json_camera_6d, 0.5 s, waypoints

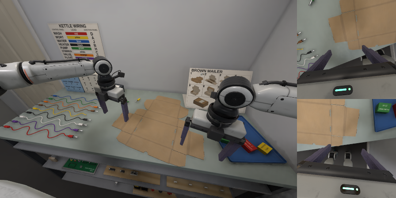R 201 191 394, 0 80 60, 90 26 -35, 128. L -174 83 539, 0 80 60, 90 25 -34, 128. Base. Head 20 37. Camera 532, 0 -80 -60
{"right": {"position": [0.201, 0.191, 0.394], "rotation": [0.431, -0.538, 0.724, 0.902, 0.257, -0.346], "gripper": 0.128}, "left": {"position": [-0.174, 0.083, 0.539], "rotation": [0.428, -0.538, 0.726, 0.904, 0.254, -0.344], "gripper": 0.128}, "base": [0.000, 0.000, 0.000], "head": [0.348, 0.640]}

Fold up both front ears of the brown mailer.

{"right": {"position": [0.203, 0.192, 0.394], "rotation": [0.431, -0.539, 0.723, 0.902, 0.259, -0.345], "gripper": 0.128}, "left": {"position": [-0.172, 0.082, 0.539], "rotation": [0.428, -0.537, 0.727, 0.904, 0.256, -0.342], "gripper": 0.128}, "base": [0.004, 0.000, 0.054], "head": [0.347, 0.640]}
